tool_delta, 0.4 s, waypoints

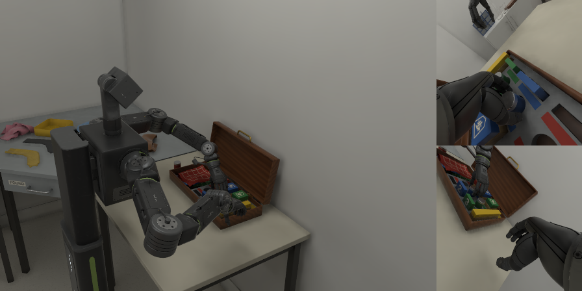R 68 901 1291, 11 98 18, 52 -21 83, 43, tips 12 12 104, 18 67 105, 3 68 105, -11 68 102, -24 69 92. L 6 991 1614, 0 100 0, -44 0 90, 44, tips 12 -11 104, 18 -68 105, 3 -68 105, -10 -68 102, -23 -69 92. Base. Camera 1048, 1 42 91, 100 -2 0

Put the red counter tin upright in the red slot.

R500500500500500500501t500500500i500500500m500500500r500500500 L501502463500500499501t500500500i500500500m500500500r500500500l500500500 B500500500
